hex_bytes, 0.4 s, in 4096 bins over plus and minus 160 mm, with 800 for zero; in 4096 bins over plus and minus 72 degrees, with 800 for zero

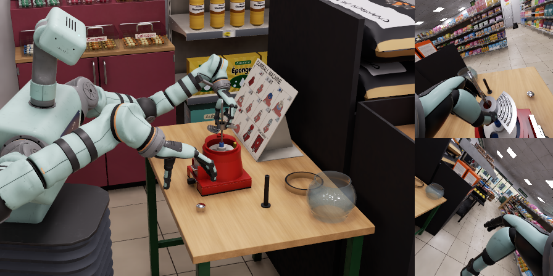R -39 626 1139, 20 97 11, 97 -21 9, 81, tips 13 -10 103, 18 89 104, 3 90 105. L 50 815 1876, -25 91 -32, -77 1 64, 18, tips 13 -17 104, 12 -58 105, 5 -38 52. Base. Camera 1037, 0 42 91, 100 0 0

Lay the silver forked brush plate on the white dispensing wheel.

80080080080080080000080080080080080080080080080073E8089BB800800800F6A800800800800800800800800800800800800
